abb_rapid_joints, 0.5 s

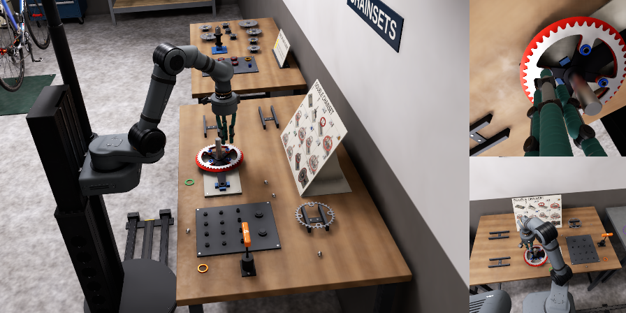R joints 15 -48 20 107 -16 62 8, 496 147 89, 0 1 -100, 15 -99 -1, 22. Torso joints 722. Base. Camera 448 -1403 1070, 4 82 -57, 100 -8 -5
MoveAbsJ [15.3,-48.4,20.2,106.8,-16.1,61.6,7.6], vmax, fine, tool0;
g_MoveTo 22.1;
Set_torso [722.4];
Set_base [0.0,0.0,0.0];

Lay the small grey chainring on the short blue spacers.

MoveAbsJ [12.9,-45.3,15.2,99.3,-21.3,77.2,1.8], vmax, fine, tool0;
Set_base [0.1,0.2,0.0];
